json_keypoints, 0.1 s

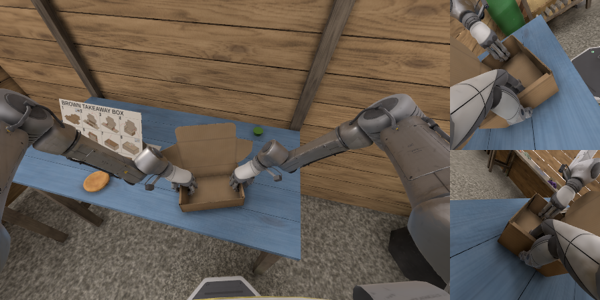R 530 -99 32, 1 0 -100, -12 99 0, 3, tips 19 51 132, 24 70 134, 6 70 136, -11 69 131. L 524 158 29, -1 13 -99, -3 99 13, 19, tips 17 -39 133, 25 -74 135, 7 -74 134, -11 -72 131. Base. Camera 135 -3 764, 64 -3 -77, -5 -100 0
{"right": {"points": [529.4, -98.4, 151.6, 531.8, -110.3, 31.6, 529.0, -87.5, 31.5], "thumb": [18.8, 50.8, 132.2], "index": [23.9, 69.9, 134.4], "middle": [6.4, 70.0, 135.6], "ring": [-11.2, 69.1, 131.4]}, "left": {"points": [524.8, 142.5, 147.6, 523.5, 177.5, 31.2, 524.6, 138.8, 26.1], "thumb": [16.7, -38.6, 133.2], "index": [24.7, -73.7, 134.9], "middle": [6.5, -73.9, 134.2], "ring": [-11.3, -71.9, 130.7]}, "base": [0.0, 0.0, 0.000]}

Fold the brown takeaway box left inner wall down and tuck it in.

{"right": {"points": [529.3, -97.9, 151.6, 531.4, -108.5, 31.7, 529.1, -88.6, 31.6], "thumb": [25.7, 88.6, 106.2], "index": [21.7, 43.6, 122.5], "middle": [6.2, 62.7, 133.5], "ring": [-11.1, 63.4, 129.5]}, "left": {"points": [524.7, 141.6, 148.0, 523.7, 167.4, 30.3, 524.3, 147.6, 27.7], "thumb": [21.1, -76.6, 113.1], "index": [22.8, -50.2, 127.4], "middle": [6.3, -64.6, 131.1], "ring": [-11.3, -66.6, 129.7]}}
